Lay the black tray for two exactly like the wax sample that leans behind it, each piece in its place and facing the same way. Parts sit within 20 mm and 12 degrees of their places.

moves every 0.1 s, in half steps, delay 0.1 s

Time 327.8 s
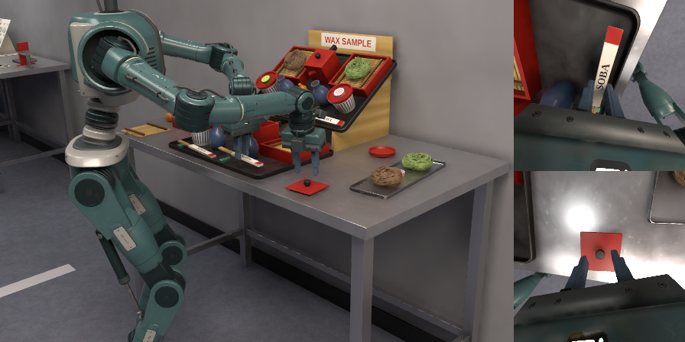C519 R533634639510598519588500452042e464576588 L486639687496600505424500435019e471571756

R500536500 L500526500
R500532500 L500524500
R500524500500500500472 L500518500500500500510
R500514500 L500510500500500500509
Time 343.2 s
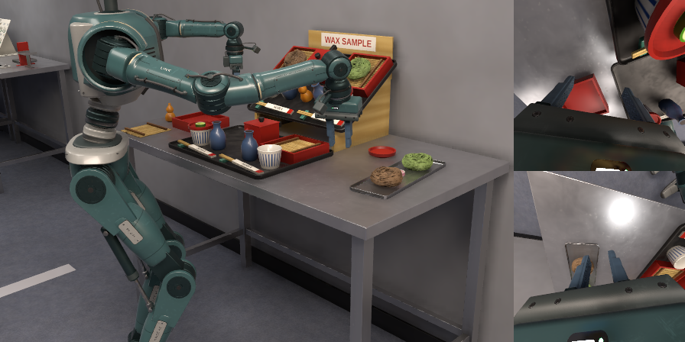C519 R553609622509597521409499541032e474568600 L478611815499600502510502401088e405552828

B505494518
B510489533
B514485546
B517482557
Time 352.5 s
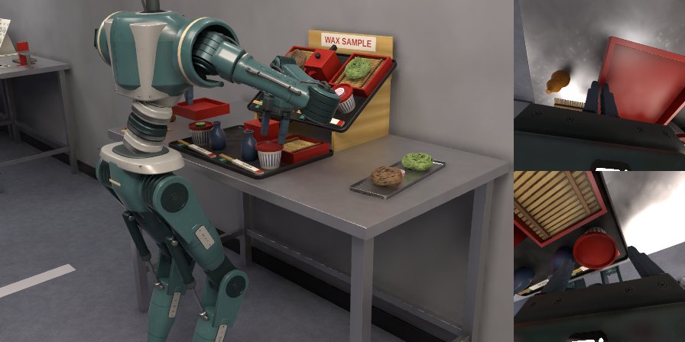C519 R511622688481598491547501411099e539581621 L431625830498600501565502424006e365556799

R607488466500466500460 L567444417
R621496464500462500465 L578478405
R627508462500460498500 L582500397
R627518462500458498500 L582508399
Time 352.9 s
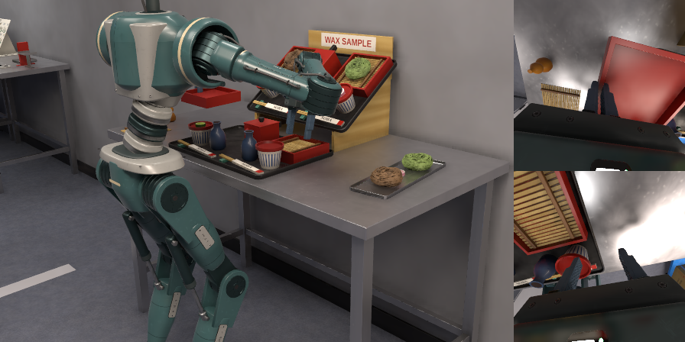C519 R532620681483598487566501425063e540574614 L444613815498600501565502424006e371554801

R627522460500458498500 L576526405498502498500
R625524462500458498500 L569546417e570516511
R625526462500460498500 L551568435
R625526464500460498500 L535576455
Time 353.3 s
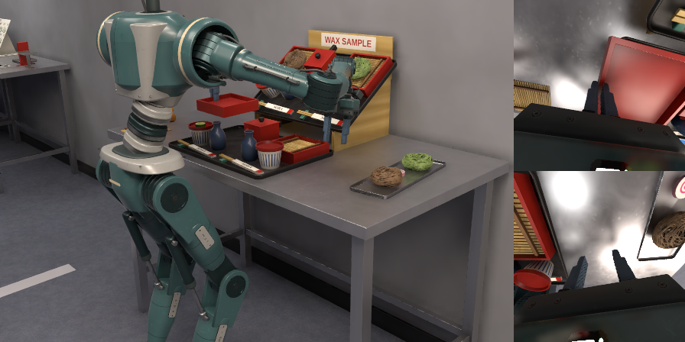C519 R559624673488598483585501447046e540572612 L460619795498600501565502424006e387558804

R625528466500458498500 L522568474
R621530466500458498500 L512550486
R611532468500464498500 L506526494
R596534472500470498500 L502508496
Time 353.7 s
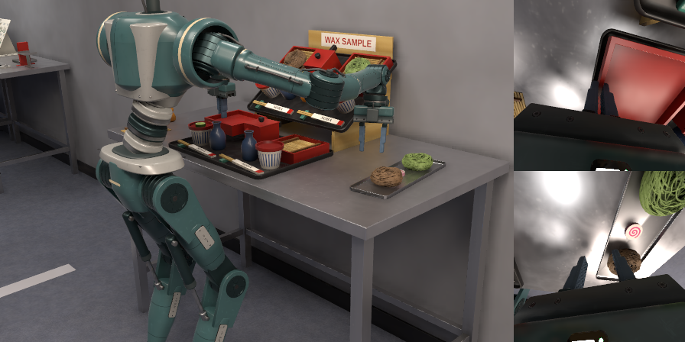C519 R584629665493598480596501473046e542572617 L466633788499600501565502424006e394564804

R570534481500476498500
R546528489500484496500
R522518496500492496500 L500498500498500498500
R508508500500496498500
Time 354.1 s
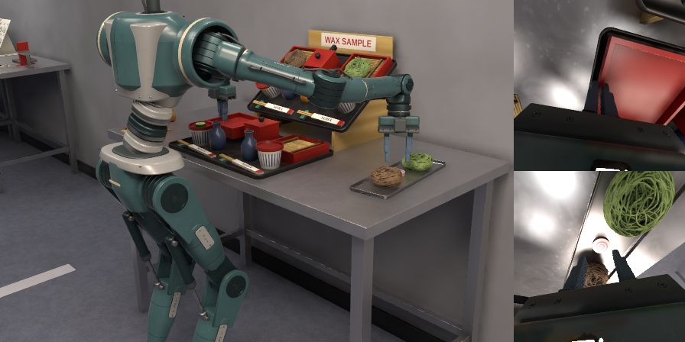C519 R600636661497598480600501491046e544573625 L466634788499600501565501424006e395564804

hold
hold
R498522502502494500500 L500518500
R496544500502488500500 L500536500496500498500
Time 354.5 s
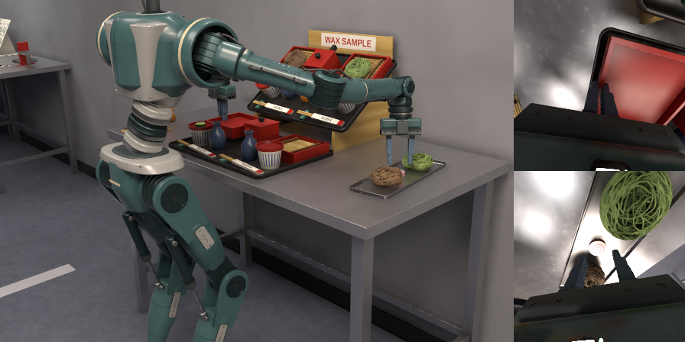C519 R601637661498598480600500492046e544574625 L466634788499600501565501424006e395564804

R496544500 L498536500
R500526502 L500520500
L500508500
R500504498
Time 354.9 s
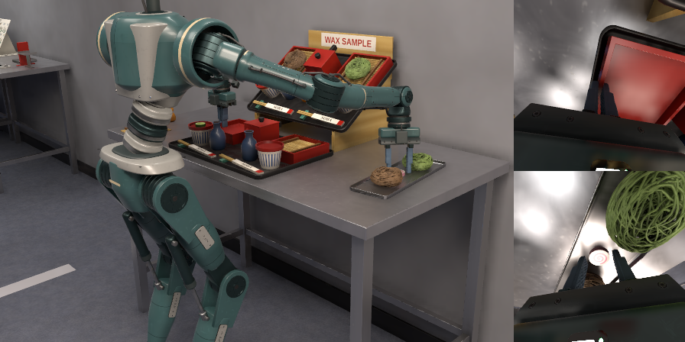C519 R600644661499598481600500497046e543576626 L466640788499600499565500424006e395567804

hold
hold
R500500500500500500497 L500500500500500502512
R500500500500500500496
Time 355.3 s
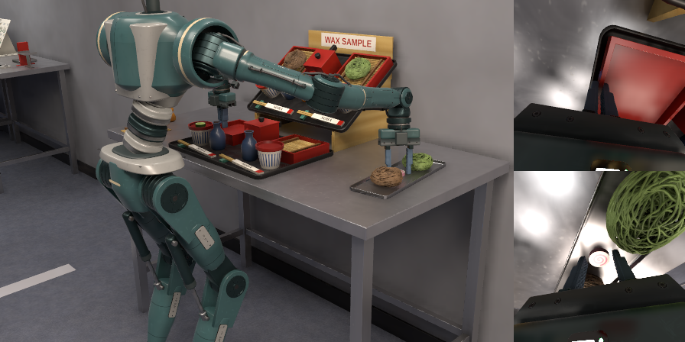C519 R600644661499598481600500497045e543576626 L466641788500600499565500424006e395567804

hold
R500500500500500500497
hold
R500500500500500500497
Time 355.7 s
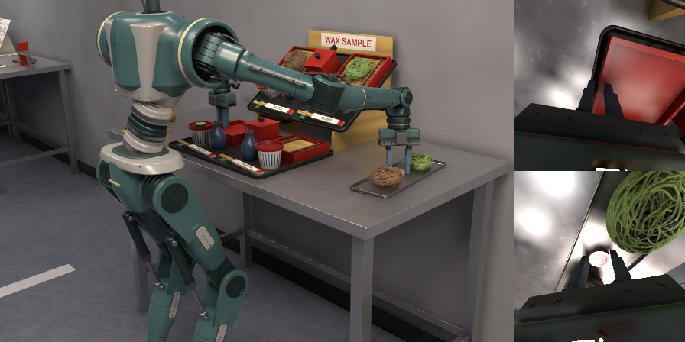C519 R600644661499598481600500497039e543576626 L466641788499600500565500424018e395567804

hold
R500500500500500500497
hold
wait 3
R500480500 L500476500
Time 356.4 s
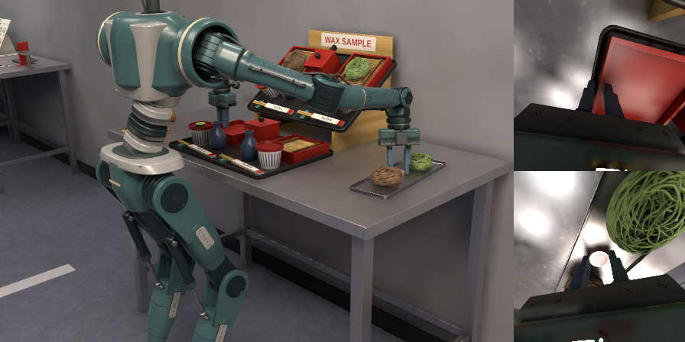C519 R600644661499598481600500497033e543576626 L466641788499600499565500424018e395567804

R496462500 L498454500
R482452506500502500500 L484454506500510498500
R460458513500506500500 L466472515500522500510
R432460521500512500500 L438486527500540500500
